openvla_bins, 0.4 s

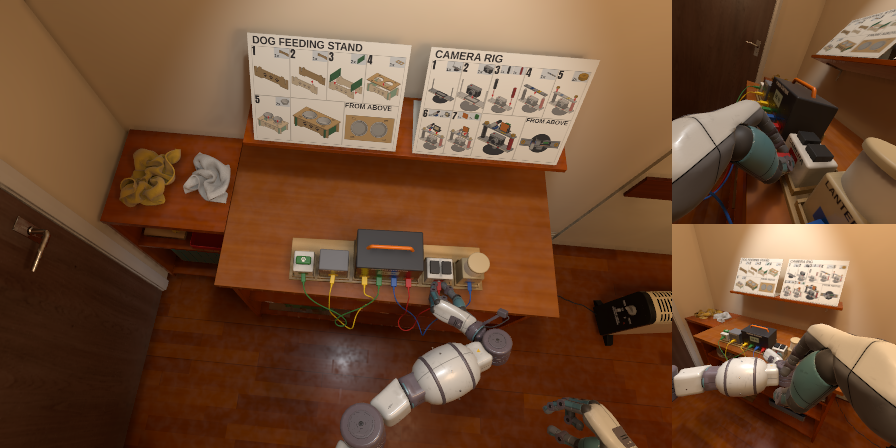R 501 453 993, -51 23 83, -6 -97 23, 11, tips 21 36 153, 23 80 155, 9 55 93. L 338 205 1400, -5 -54 84, 99 10 13, 0, tips 26 -47 152, 24 -74 155, 9 -56 79. Base. Camera 2181, 1 -38 -93

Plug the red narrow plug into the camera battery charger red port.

128 128 128 128 128 128 25 128 128 128 128 128 128 128 128 128 128 126 128 128 129 126 0 128 128 128 128 128 128 128 128 128 128 128 128
